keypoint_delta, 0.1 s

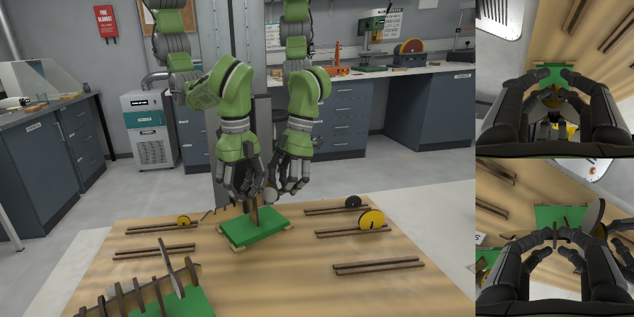R -13 313 543, 2 100 0, 86 -2 52, 9, tips 19 -11 146, 18 13 146, -18 12 146, -18 -12 145. L 91 340 599, -27 95 -13, 45 0 -89, 14, tips 18 15 146, 18 -15 147, -18 -14 146, -18 14 147. Base. Camera 442, -3 39 92, 100 8 0

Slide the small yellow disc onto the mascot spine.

R492476502497499497502499505t500498501i500501500m500501500r500500501 L502474501498499504501499496t500499500i500500500m500500500r500499500 B500500500
